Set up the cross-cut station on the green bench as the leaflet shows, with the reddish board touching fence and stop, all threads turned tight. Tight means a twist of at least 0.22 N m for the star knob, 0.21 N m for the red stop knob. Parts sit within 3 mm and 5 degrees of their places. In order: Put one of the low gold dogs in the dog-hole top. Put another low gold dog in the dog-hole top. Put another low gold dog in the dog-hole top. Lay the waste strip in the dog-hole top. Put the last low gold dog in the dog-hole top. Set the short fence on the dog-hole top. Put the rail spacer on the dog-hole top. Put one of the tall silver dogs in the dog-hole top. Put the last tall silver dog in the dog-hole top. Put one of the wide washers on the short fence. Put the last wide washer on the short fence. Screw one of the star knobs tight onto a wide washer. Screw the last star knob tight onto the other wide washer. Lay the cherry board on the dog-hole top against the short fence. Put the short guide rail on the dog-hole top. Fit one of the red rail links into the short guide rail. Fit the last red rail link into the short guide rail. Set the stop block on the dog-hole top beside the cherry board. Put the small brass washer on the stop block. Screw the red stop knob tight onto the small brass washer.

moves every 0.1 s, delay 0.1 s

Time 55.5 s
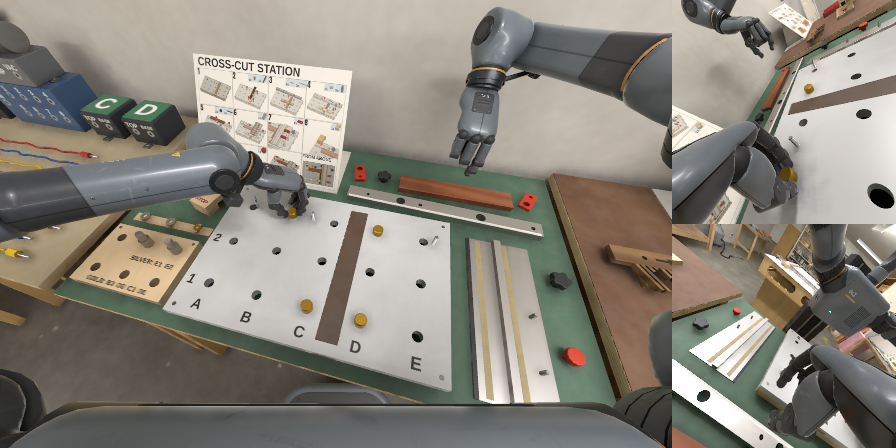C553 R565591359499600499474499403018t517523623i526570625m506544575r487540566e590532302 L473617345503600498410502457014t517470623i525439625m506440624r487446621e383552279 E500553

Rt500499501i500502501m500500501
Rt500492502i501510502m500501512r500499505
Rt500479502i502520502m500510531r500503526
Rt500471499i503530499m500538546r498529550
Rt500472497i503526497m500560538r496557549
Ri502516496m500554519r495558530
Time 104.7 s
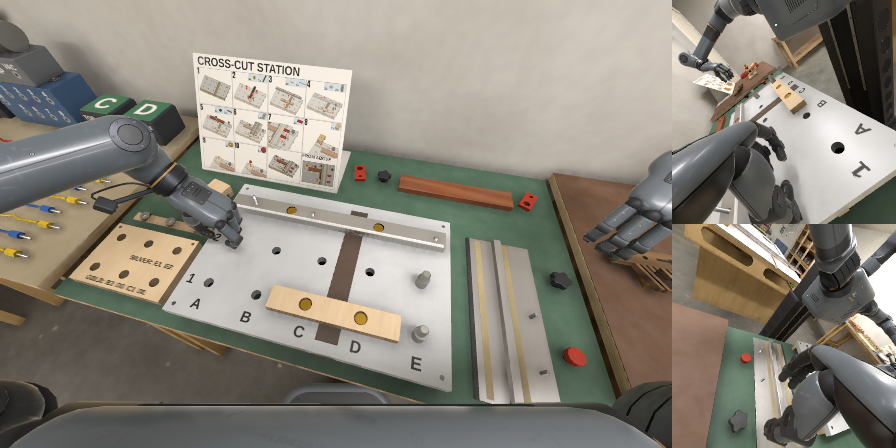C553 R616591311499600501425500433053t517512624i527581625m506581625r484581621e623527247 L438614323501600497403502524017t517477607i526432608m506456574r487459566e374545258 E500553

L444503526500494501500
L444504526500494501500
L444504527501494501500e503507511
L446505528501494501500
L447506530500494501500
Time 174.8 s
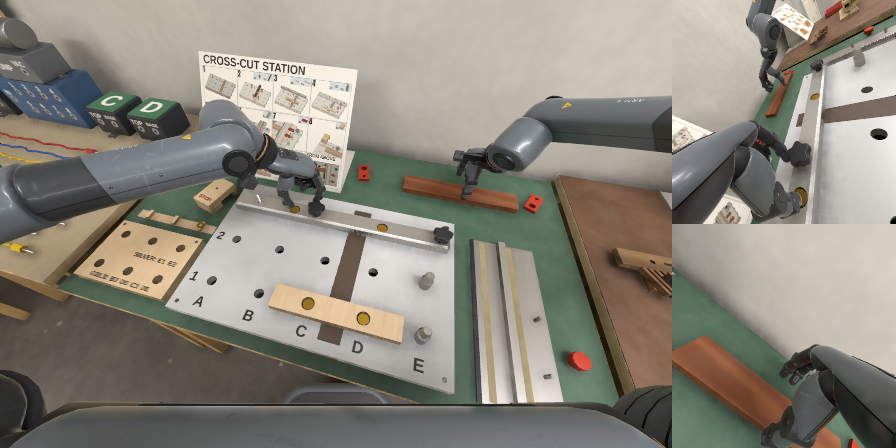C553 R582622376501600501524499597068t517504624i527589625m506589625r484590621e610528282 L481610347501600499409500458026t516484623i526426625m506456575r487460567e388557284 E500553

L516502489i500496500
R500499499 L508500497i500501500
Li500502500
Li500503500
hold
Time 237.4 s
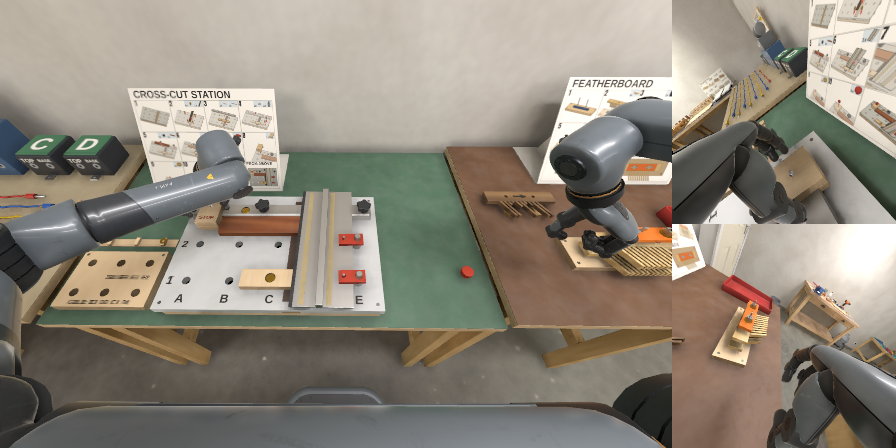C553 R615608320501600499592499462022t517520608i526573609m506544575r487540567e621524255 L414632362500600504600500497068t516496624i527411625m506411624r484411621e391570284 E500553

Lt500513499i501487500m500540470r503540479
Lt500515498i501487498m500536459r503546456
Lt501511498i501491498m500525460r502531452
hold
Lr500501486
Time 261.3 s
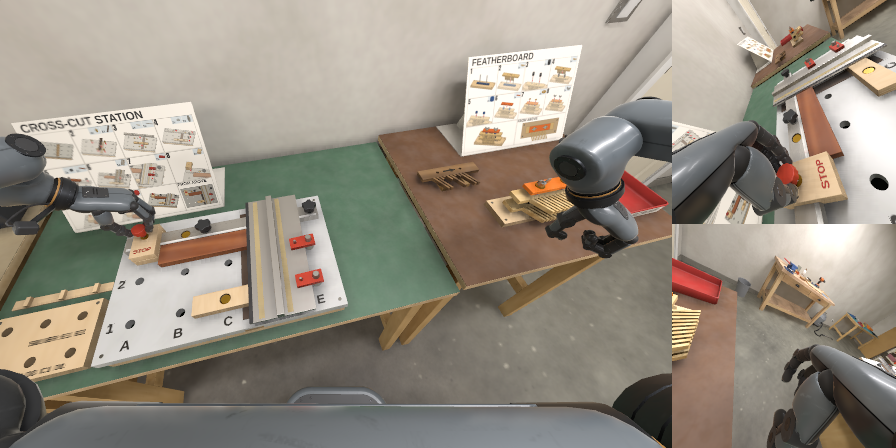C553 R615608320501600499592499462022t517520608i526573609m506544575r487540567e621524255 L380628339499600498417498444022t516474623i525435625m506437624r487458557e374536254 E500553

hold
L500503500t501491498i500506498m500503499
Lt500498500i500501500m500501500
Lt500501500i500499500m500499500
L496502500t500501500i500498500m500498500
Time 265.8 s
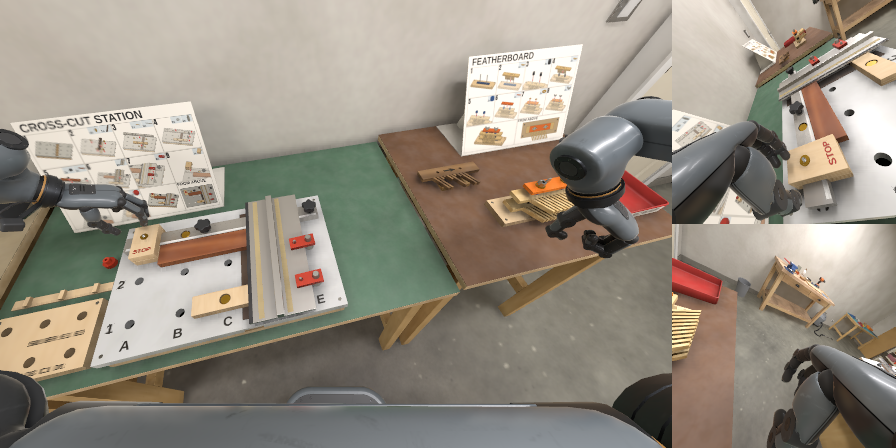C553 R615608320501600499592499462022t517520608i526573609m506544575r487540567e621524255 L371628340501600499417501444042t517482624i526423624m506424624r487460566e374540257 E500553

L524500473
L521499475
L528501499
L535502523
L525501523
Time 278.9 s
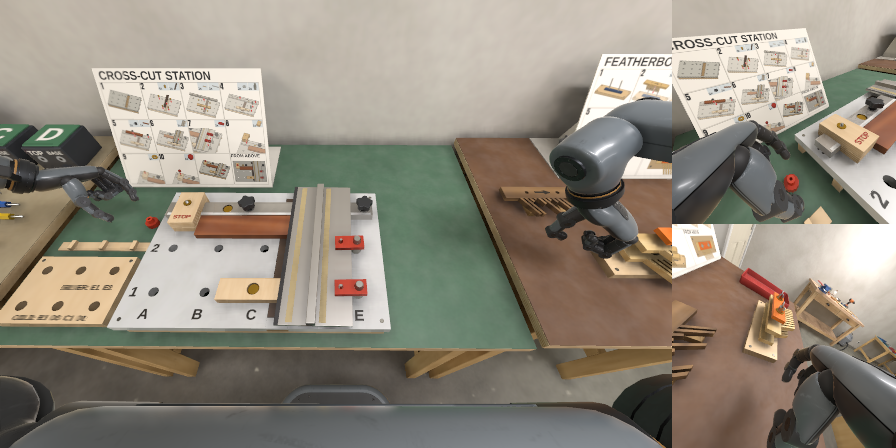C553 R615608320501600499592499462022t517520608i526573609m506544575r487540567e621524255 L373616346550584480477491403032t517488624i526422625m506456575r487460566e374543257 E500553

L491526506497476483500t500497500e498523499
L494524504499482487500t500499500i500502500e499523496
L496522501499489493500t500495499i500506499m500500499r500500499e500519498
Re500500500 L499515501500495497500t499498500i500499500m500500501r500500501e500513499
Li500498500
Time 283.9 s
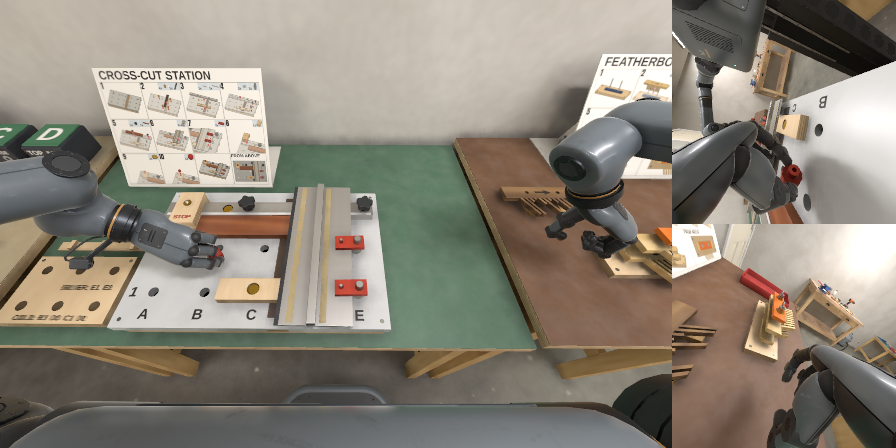C553 R615608320501600499592499462022t517520608i526573609m506544575r487540567e621524255 L436615315535583542414511549012t516473623i525434625m506455563r486457557e375528241 E500553

hold
L500500500
hold
hold
hold
L502500500
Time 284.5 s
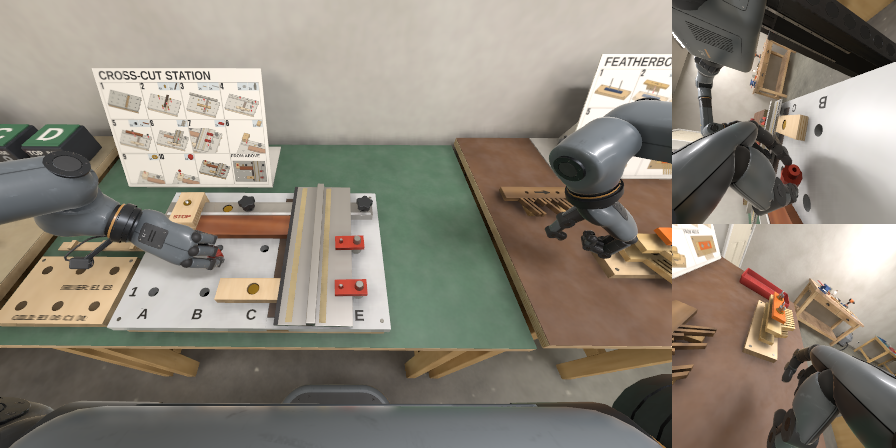C553 R615608320501600499592499462022t517520608i526573609m506544575r487540567e621524255 L436615315535584542414511549013t516473623i525434625m506455563r486457557e375528241 E500553

L503501501500499500500
L502503501
L501504500
L500504500
L500504500
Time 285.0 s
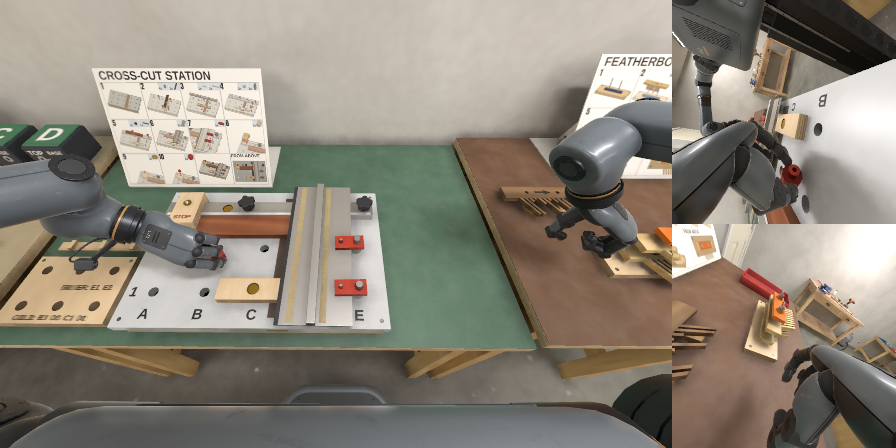C553 R615608320501600499592499462022t517520608i526573609m506544575r487540567e621524255 L437617316535584542413511549013t516473623i525434625m506455563r486457557e375529242 E500553

hold
L500501500
hold
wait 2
L500502500
L500504500
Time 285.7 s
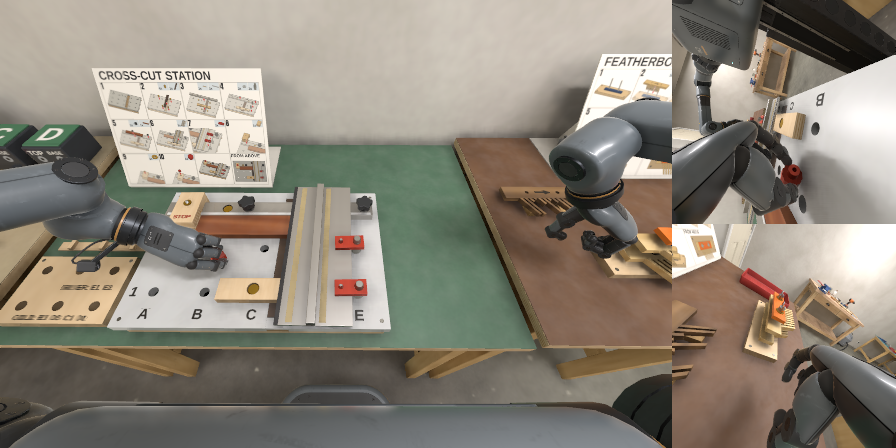C553 R615608320501600499592499462022t517520608i526573609m506544575r487540567e621524255 L437618316535584542413511549013t516474623i525434625m506455563r486457557e374530242 E500553

L500500500
Lt503491499i499509498
hold
L500500500
Lt502491498
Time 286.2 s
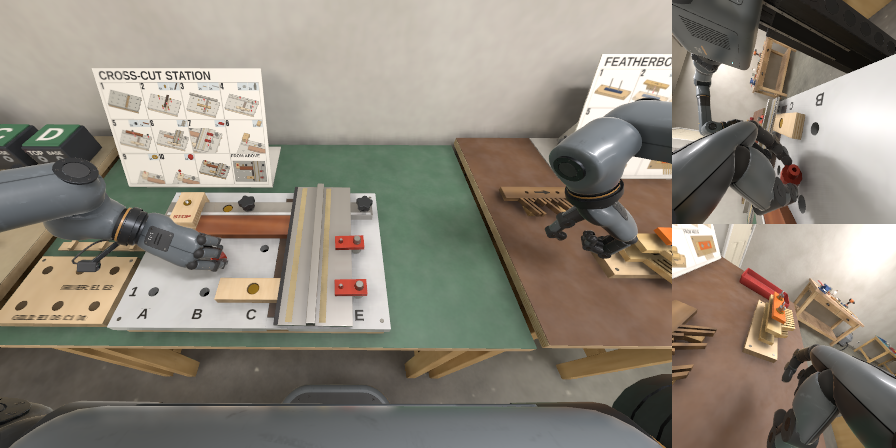C553 R615608320501600499592499462022t517520608i526573609m506544575r487540567e621524255 L437618316535584542413511549012t516473624i525434625m506455563r486457557e374530242 E500553

hold
Lt502492498i500507498
L500502500
L500503500t502491498i499508498
L501504500t502489498i499510497
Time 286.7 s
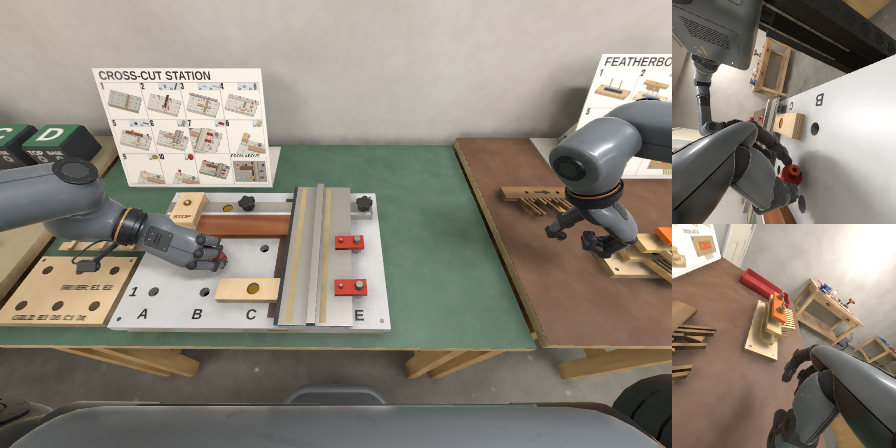C553 R615608320501600499592499462022t517520608i526573609m506544575r487540567e621524255 L437618316535584543413511549013t516473623i525434625m506455563r486457557e374530242 E500553

L501505501t502488497i499512496
L500500501t503486497i499514496
Li499513496
hold
L500500500
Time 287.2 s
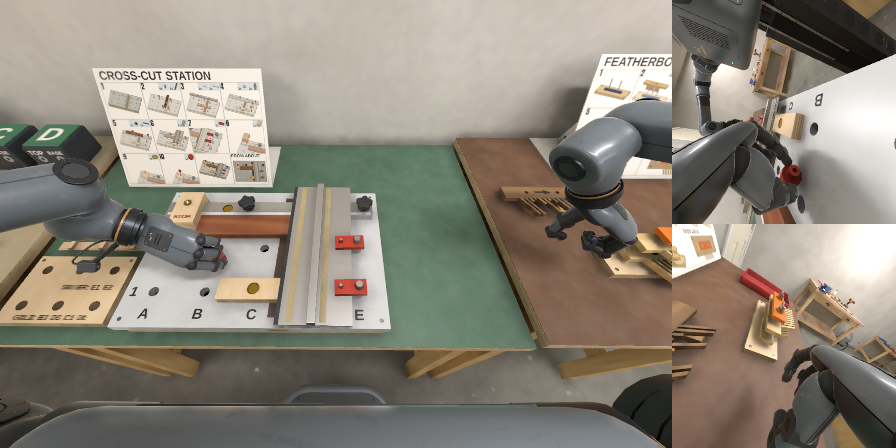C553 R615608320501600499592499462022t517520608i526573609m506544575r487540567e621524255 L437618316535584543413511549012t515473623i525434624m506455563r486457557e374530242 E500553

hold
hold
R501488500 Lt502491498i499508498
R502475499 L501501500t501499500i500501500
R501467499500499500500 Lt500501500i500499500
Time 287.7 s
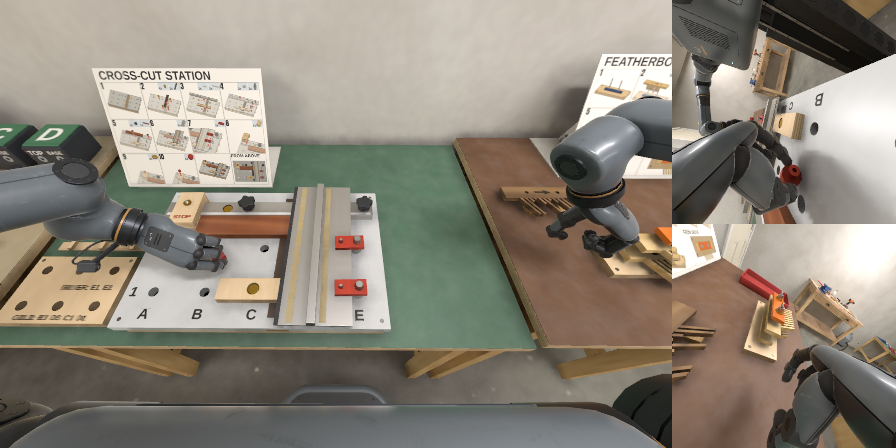C553 R615606320501600499592499462022t517520608i526573609m506544575r487540567e621524254 L437618315535584542413511549012t515473623i525434625m506455563r486457557e374530242 E500553

R500464500 L500500500t500502500i500499500
R500470501 Lt500502500i500498500
R500479501 L500498500t500502500i500497500
R500489500 L499488496t501508500i501492500m500501503r500501503
L498478492m500500506r500502506
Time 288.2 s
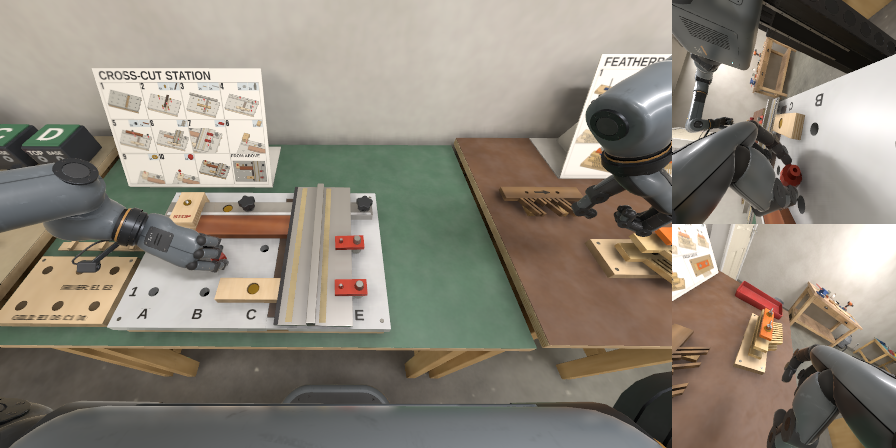C553 R615590320501600500593499463022t517520608i526573609m506544575r487540567e622524248 L437618315535584542413511549016t515476624i525432625m506455563r486457557e374530242 E500553

L497481490t501506500m500500506r500503507e506481488
L496489489m500500506r500502506e503492487
L496494489i500499500m500500505r500501504e502495487
L496495489m500501505r500500503e502495487
L496494489e502496487
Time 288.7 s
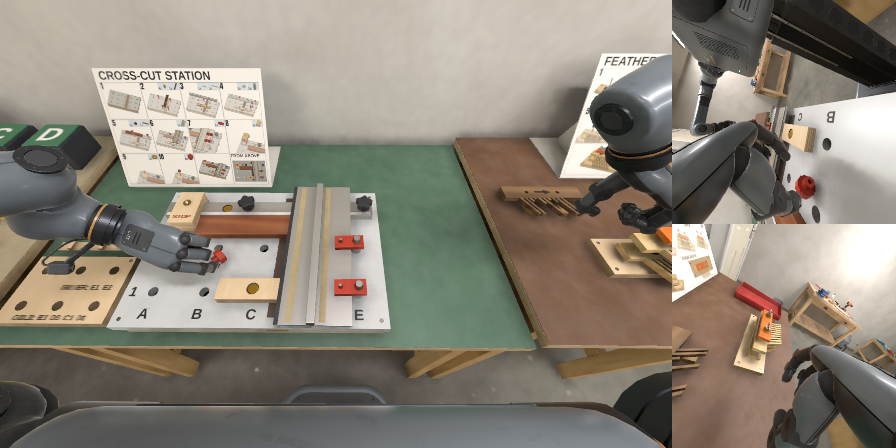C553 R615589319501600499593499462022t517520608i526573609m506544575r487540567e622524248 L435610310535584543413511549027t516483624i526424625m506456572r487460565e377522235 E500553

L496494489e503496487
L496495489e503496487
L496495489e503497486
L495491490e504497484
L494476491e506498476
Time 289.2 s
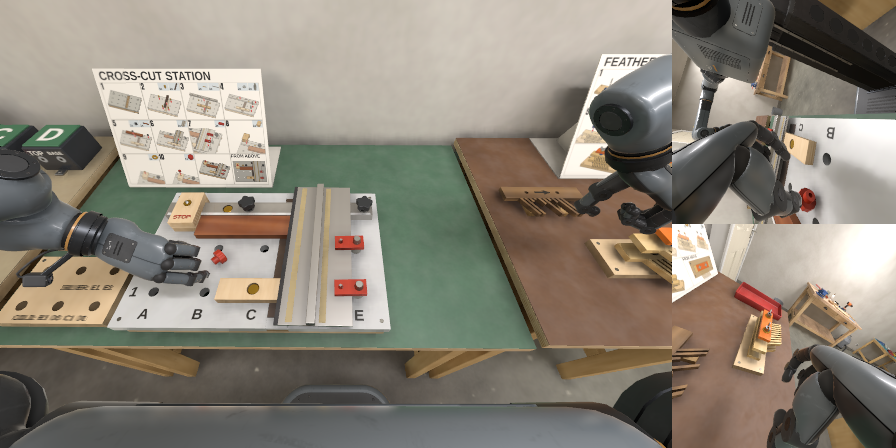C553 R615589320501600499593499462022t517520608i526573609m506544575r487540567e622524248 L433607304535584543413511549027t516483624i526424625m506456575r487460566e379520228 E500553

R500499500 L495462496e506502473
L505468515e497508500
L516485534e488511529
L515502536
L508511526
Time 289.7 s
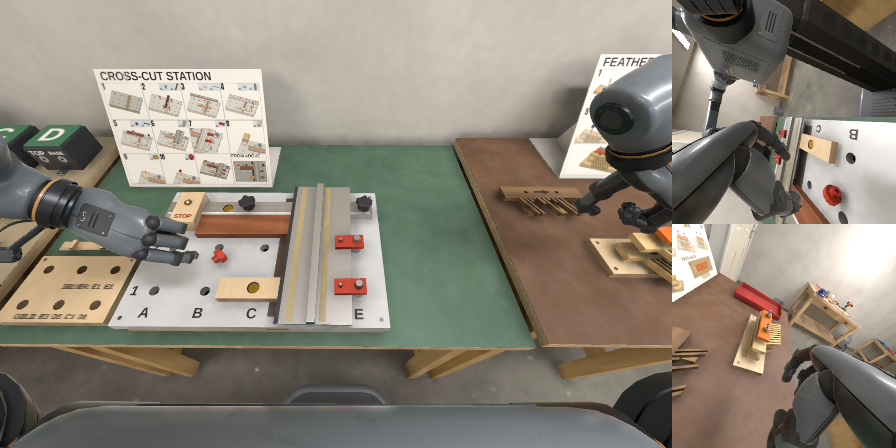C553 R615589320501600500593499462022t517520608i526573609m506544575r487540567e622524249 L434593309534584542413511549027t516483624i526424625m506456575r487460566e378522226 E500553

L503509511
hold
L500499499501500500500
hold
hold
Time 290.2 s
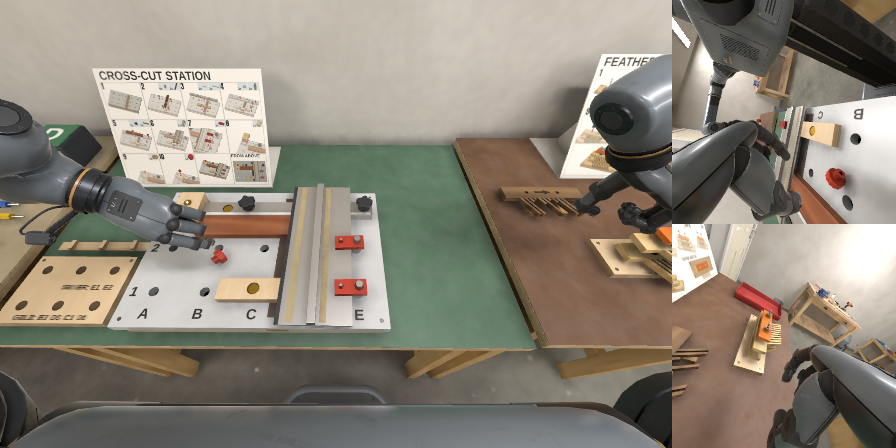C553 R615589320501600500593499462022t517520608i526573609m506544575r487540567e622524249 L437597316535584542414511549027t516483624i526424625m506456575r487460566e376524233 E500553

hold
R500500500
R500500500
L499500500
hold
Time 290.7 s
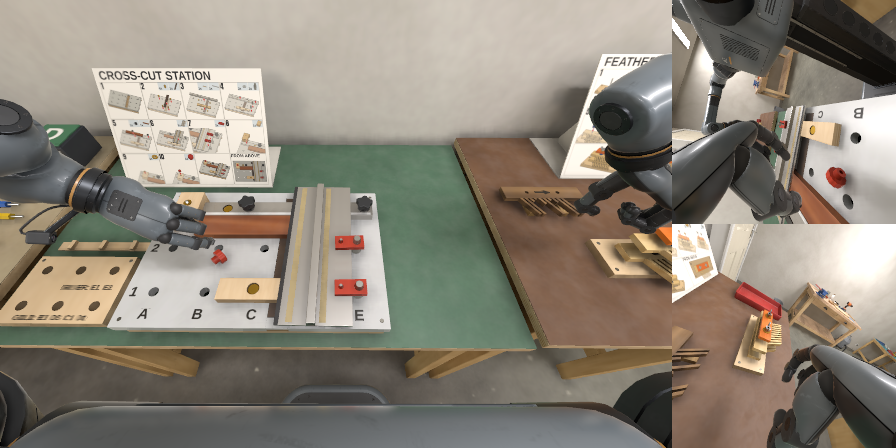C553 R615589320501600499593499462022t517520608i526573609m506544575r487540567e622524248 L437597316535584542414511549027t516483624i526424625m506456575r487460566e376524233 E500553

hold
hold
B498500505
B492500519
R499500500500499500500 B484499537
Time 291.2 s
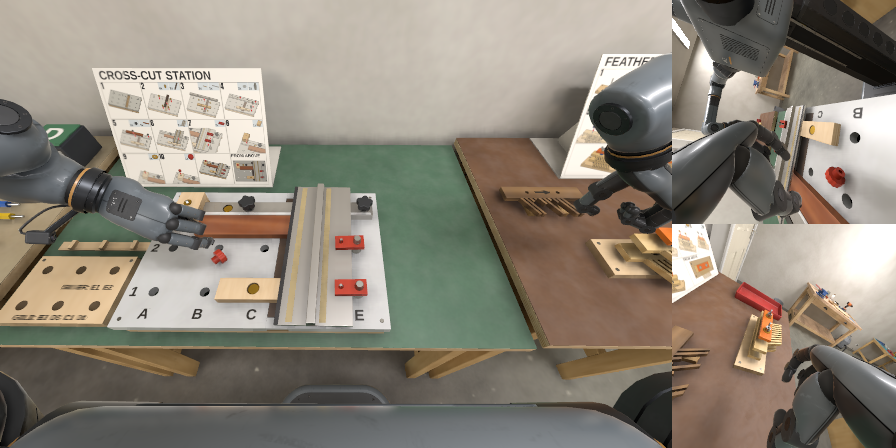C553 R615589320501600499593499462022t517520608i526573609m506544575r487540567e622524248 L436597316535584542414511549027t516483624i526424625m506456575r487460566e376524233 E500553

L498499497 B478499551
R497497498500500500500 B476499555
B476499551
B480499543
R503502501 B487500528
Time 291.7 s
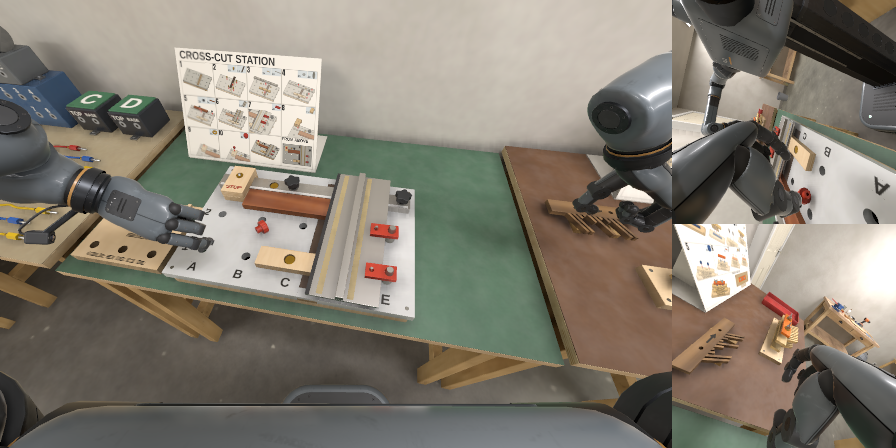C553 R615588320501600499593499463022t517520608i526573609m506544575r487540567e622524249 L436597316535583543414511549027t516483624i526424625m506456575r487460566e377524233 E500553

B495500510
R502501501 L502501503
R501501501
hold
L499499499
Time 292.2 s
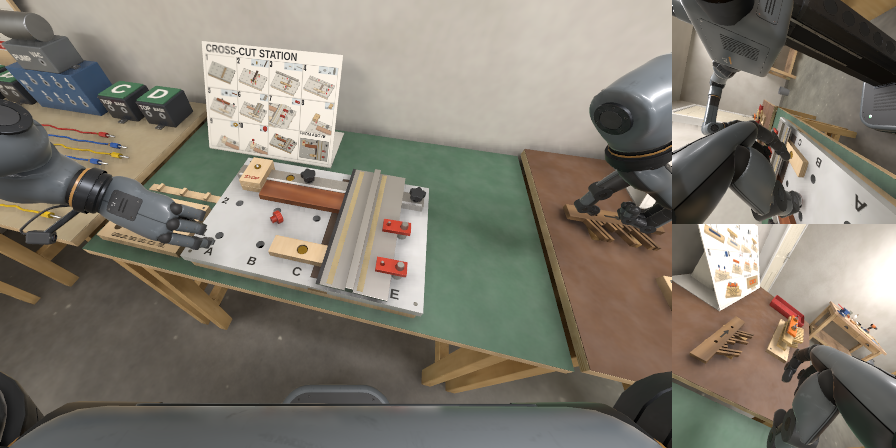C553 R615589320501600499593499463022t517520608i526573609m506544575r487540567e622524248 L437597316535584542414511549027t516483624i526424625m506456575r487460566e376524233 E500553

hold
hold
hold
hold
hold
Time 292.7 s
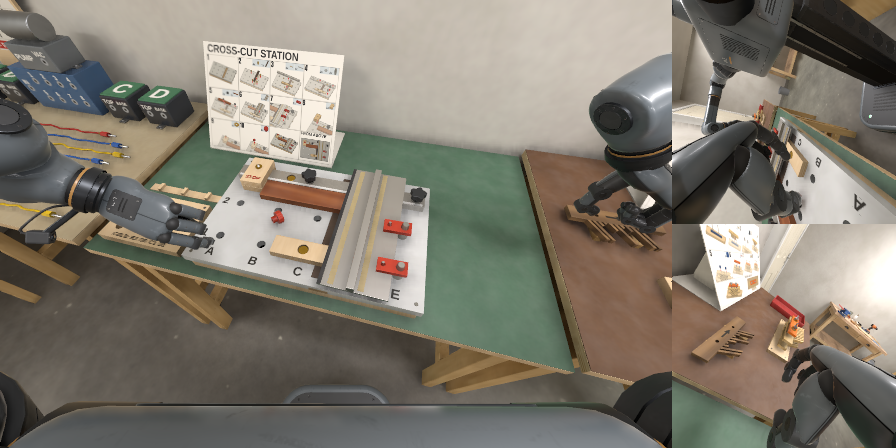C553 R615589320501600499593499463022t517520608i526573609m506544575r487540567e622524248 L437597316535584542414511549027t516483624i526424625m506456575r487460566e376524233 E500553

L508501508494502505500
L517503517487503511500
L526506527481505516500
L532508533477506520500
L535509535476506523500
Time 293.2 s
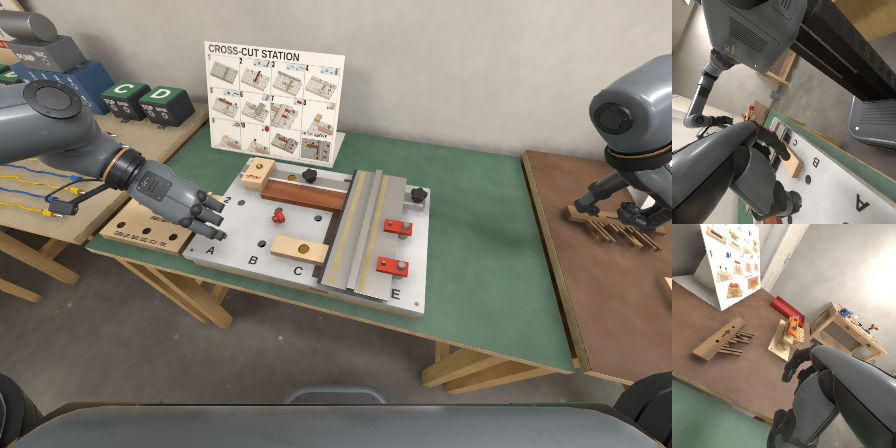C553 R615589320501600499593499463022t517520608i526573609m506544575r487540567e622524249 L443598322524594525415508552027t516483624i526424625m506456575r487460566e376529251 E500553

L536510535477506525500e545519592
L536512534477506525500e561515585
L536513533478507525500e575516575
L533515529481506524500e580517559
L529516525483505522500
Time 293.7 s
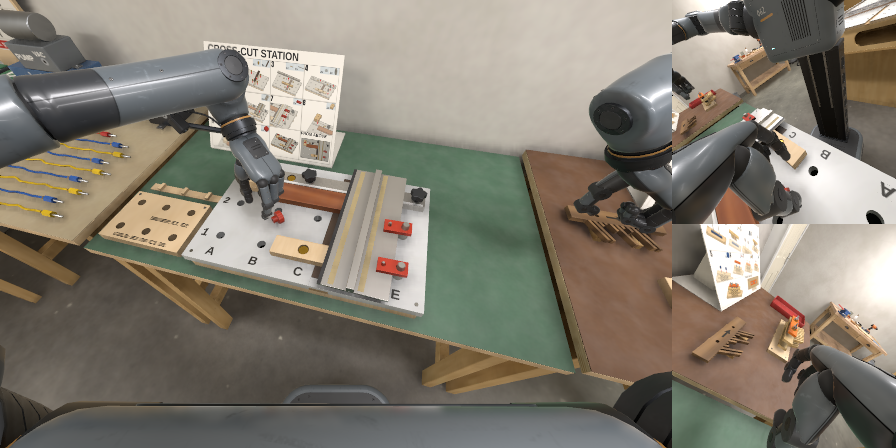C553 R615589320501600499593499463022t517520608i526573609m506544575r487540567e622524248 L460605339480596480421496561027t516483624i526424625m506456575r487460566e402540298 E500553

L521517518487504516500
L512520510493503509500
L504517504498502505500
hold
L499501500500500500500
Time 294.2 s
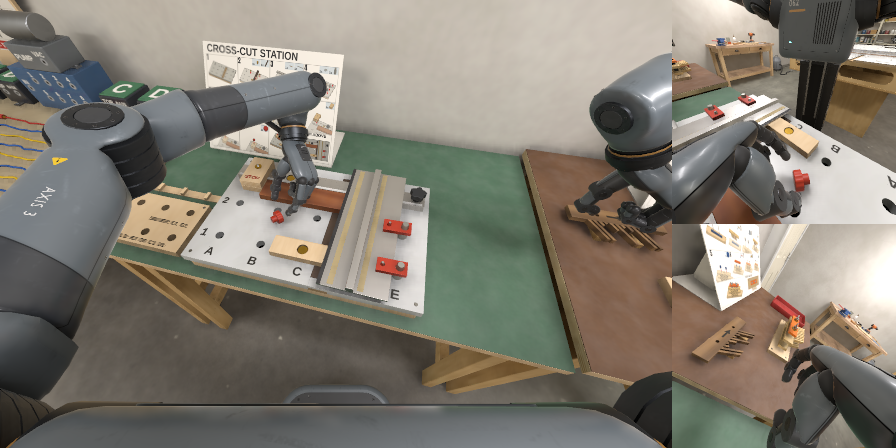C553 R615589320501600499593499463022t517520608i526573609m506544575r487540567e622524248 L469613348454581463427490568027t516483624i526424625m506456575r487460566e433550311 E500553

hold
hold
hold
hold
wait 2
L500508496500501499500
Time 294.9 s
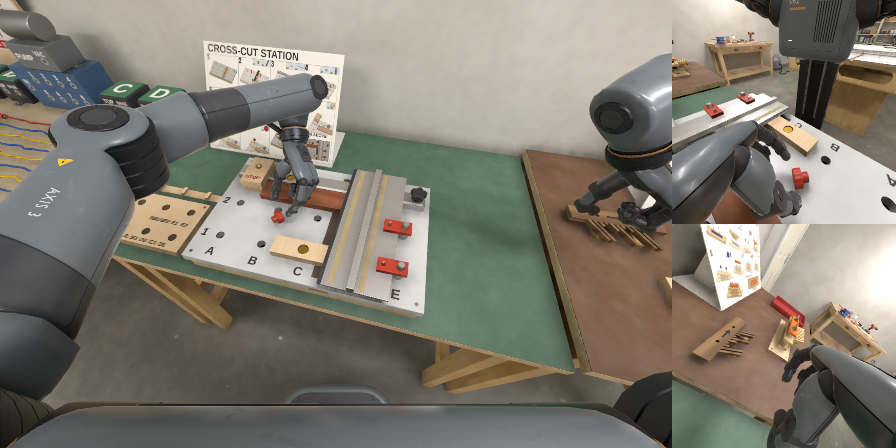C553 R615589320501600499593499463022t517520608i526573609m506544575r487540567e622524248 L469614348454581463427490568027t516483624i526424625m506456575r487460566e433550311 E500553

L499515492500502499500t501497500i500502500
L496516491t500491500i499508500
L493513494t501488500i499512500
L495508496t500488500i499511500
L499503499i499508500e500499500
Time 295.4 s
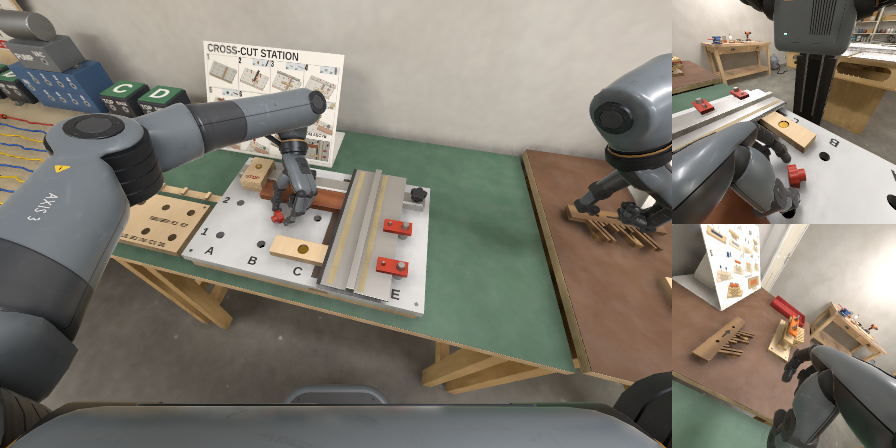C553 R615589320501600499593499463022t517520608i526573609m506544575r487540567e622524248 L467620345454581464428490569017t517477624i526431625m506456575r487460566e430553311 E500553

L500501500t501497499i500503499e501497500
Lt501491497i499509497m500500497r500500497
Lt502484495i499515494
Li499514495m500500497r500500497
Lt502482495i499516495m500500497r500500497
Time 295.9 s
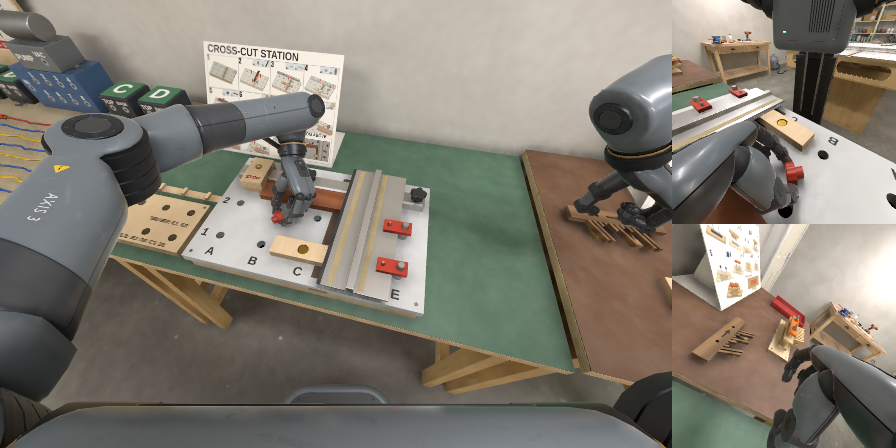C553 R615589320501600499593499463022t517520608i526573609m506544575r487540567e622524248 L467621344454581464428490569012t516474623i525435625m506456573r487460564e430553311 E500553

Lm500500497r500500497
Lm500500497
Lm500500497r500500497
L500499500
L500495500m500500497r500499497
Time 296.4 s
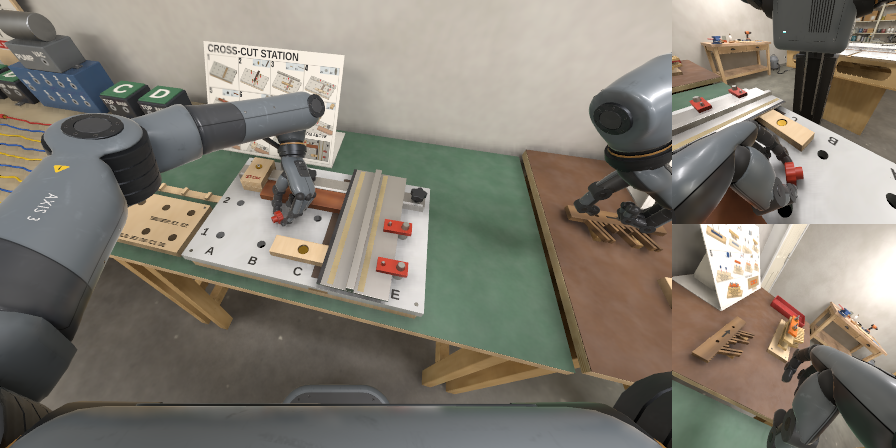C553 R615589320501600499593499463022t517520608i526573609m506544575r487540567e622524248 L467621344454581464428490569011t515473623i525435625m506456568r487460561e430553311 E500553

L500484500502500499500
L501476499504499496500t505483496m500500497
L501480498510496487500m500499498r500499499
L501488498518494478500e448483482
L501493497522493475500
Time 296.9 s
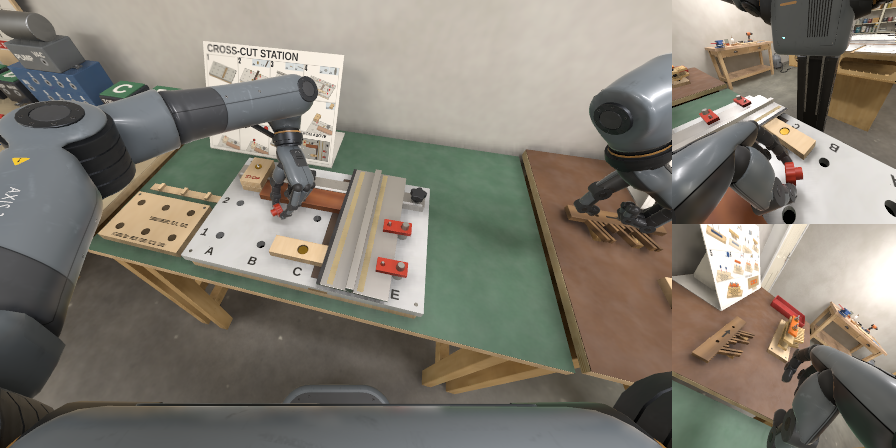C553 R615589320500600499593499463022t517520608i526573609m506544575r487540567e621524248 L467613344463588470426491567011t515473623i525435625m506456564r487459557e420547308 E500553

L502495496523493474500
L502497496523493475500
L503498496524493475500
L503499496525493475500e459500457
L502500496526493476500e465502457
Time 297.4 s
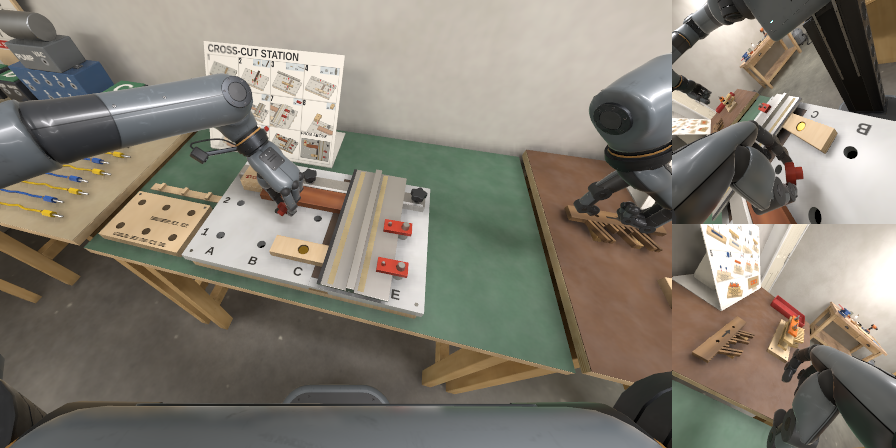C553 R615589320501600499593499463022t517520608i526573609m506544575r487540567e622524248 L471611344509599511416502555011t515473623i525435625m506455564r487458557e392544290 E500553

L503502495526494476500e471504458
L504503495526494477500
L505504497526493479500
L504506497524494481500
L502511498517496487500
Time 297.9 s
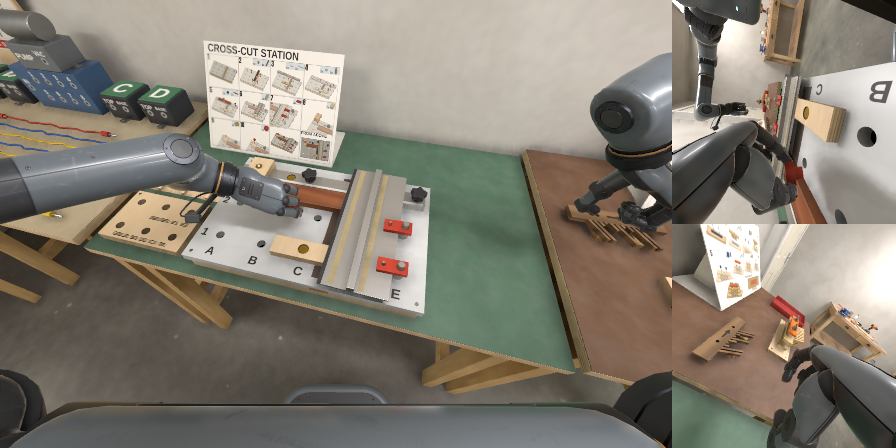C553 R615589320501600499593499463022t517520608i526573609m506544575r487540567e622524248 L475610343542570558413513547011t515473623i525435625m506455564r487458557e378547269 E500553

L500515499510497493500e497528488
L500511500e499520493
Le500509497
Lt505483495m500500499r500499499
hold
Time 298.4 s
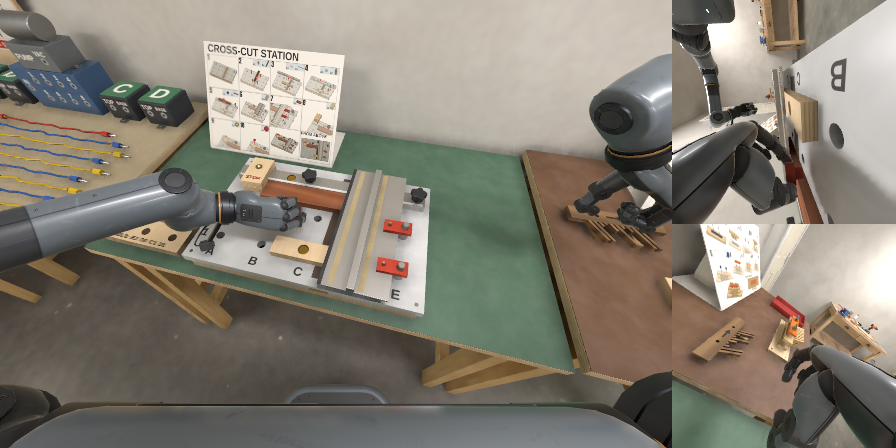C553 R615589320501600499593499463022t517520608i526573609m506544575r487540567e622524248 L475615343547553571413516546011t515473623i525435625m506455564r487458557e376558262 E500553

hold
L501501501499500499500
L502501502497500499500
L502501502496500500500
L502501502497500500500e501504502
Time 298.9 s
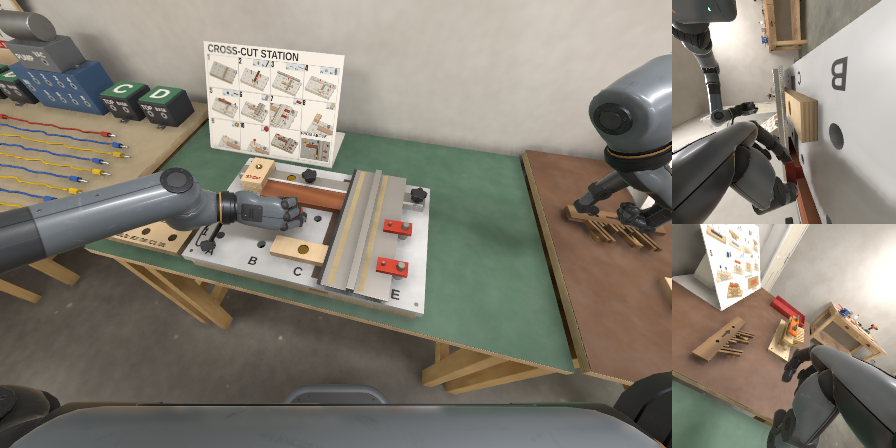C553 R615589320501600499593499463022t517520608i526573609m506544575r487540567e622524248 L476615343548554569413518546011t516473623i525434625m506455563r486457556e376558263 E500553

L501502502
L500504501
L499505500
L500504499
L500502500
